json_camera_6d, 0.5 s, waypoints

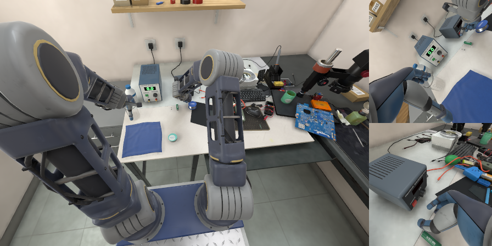R -16 -160 917, -45 7 89, 89 3 45, 17, tips 13 18 104, 13 59 105, 5 37 62, -8 34 55. L -251 -60 677, 0 61 79, 12 79 -61, 81, tips 13 10 103, 18 -89 104, 3 -89 105, -11 -90 102. Camera 679, 0 -61 -79
{"right": {"position": [-0.016, -0.160, 0.917], "rotation": [-0.003, -0.997, 0.082, 0.893, 0.034, 0.449], "gripper": 0.017, "thumb": [0.013, 0.018, 0.104], "index": [0.013, 0.059, 0.105], "middle": [0.005, 0.037, 0.062], "ring": [-0.008, 0.034, 0.055]}, "left": {"position": [-0.251, -0.060, 0.677], "rotation": [0.993, -0.095, 0.073, 0.120, 0.785, -0.607], "gripper": 0.081, "thumb": [0.013, 0.010, 0.103], "index": [0.018, -0.089, 0.104], "middle": [0.003, -0.089, 0.105], "ring": [-0.011, -0.090, 0.102]}}

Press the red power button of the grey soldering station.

{"right": {"position": [-0.022, -0.163, 0.930], "rotation": [-0.004, -0.997, 0.081, 0.893, 0.033, 0.449], "gripper": 0.020, "thumb": [0.013, 0.016, 0.104], "index": [0.013, 0.062, 0.105], "middle": [0.005, 0.037, 0.062], "ring": [-0.008, 0.034, 0.055]}, "left": {"position": [-0.251, -0.060, 0.677], "rotation": [0.993, -0.095, 0.073, 0.120, 0.786, -0.607], "gripper": 0.081, "thumb": [0.013, 0.010, 0.103], "index": [0.018, -0.089, 0.104], "middle": [0.003, -0.089, 0.105], "ring": [-0.011, -0.090, 0.102]}}
